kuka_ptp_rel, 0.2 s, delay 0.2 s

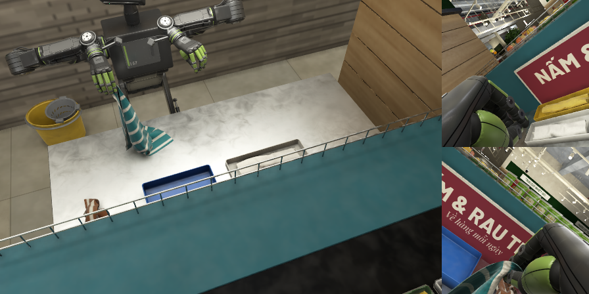R joints 126 59 -85 139 -120 82 -102, 428 -164 1202, 56 5 -82, 82 7 57, 0, tips 16 40 125, 21 50 126, 5 48 125, -12 47 122, -28 49 110. L joints 129 38 -90 131 -120 115 -79, 431 174 1207, 52 24 -82, -75 -34 -57, 0, tips 14 -44 120, 24 -45 124, 3 -47 123, -12 -51 122, -28 -53 109. Torso joints 382. Base. Camera 1597 -124 2164, -61 20 -77, 34 94 -2

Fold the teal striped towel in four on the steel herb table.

R: PTP_REL {A1 0.45, A2 -0.87, A3 0.34, A4 -0.99, A5 0.27, A6 0.14, A7 -0.22}
L: PTP_REL {A1 0.36, A2 0.95, A3 -0.67, A4 0.47, A5 1.07, A6 -2.90, A7 1.36}
L: SET_thumb({thumb_x -1.1, thumb_y 4.1, thumb_z 2.6})
L: SET_index({index_x -0.2, index_y -6.4, index_z 2.1})
L: SET_middle({middle_x -0.1, middle_y -6.0, middle_z 1.6})
L: SET_ring({ring_x 0.0, ring_y -3.9, ring_z 0.0})
L: SET_little({little_x -0.7, little_y -3.8, little_z -0.1})
SET_torso({t1 -1.1})
